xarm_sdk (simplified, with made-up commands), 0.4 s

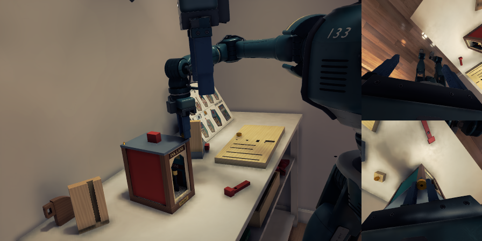R 436 -262 227, -1 0 -100, -40 92 1, 23. L 403 205 470, 0 0 -100, 0 -100 0, 110. Base. Camera 437 653 540, 1 -96 -28, -99 2 -11
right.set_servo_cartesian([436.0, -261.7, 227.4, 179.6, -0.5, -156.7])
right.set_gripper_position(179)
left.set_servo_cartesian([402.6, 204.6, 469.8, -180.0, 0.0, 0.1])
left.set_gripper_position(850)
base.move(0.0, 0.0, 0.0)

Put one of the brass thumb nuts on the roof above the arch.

right.set_servo_cartesian([436.0, -261.7, 227.4, 180.1, -0.4, -205.0])
right.set_gripper_position(2)
left.set_servo_cartesian([402.7, 204.7, 469.7, -180.0, 0.0, 0.1])
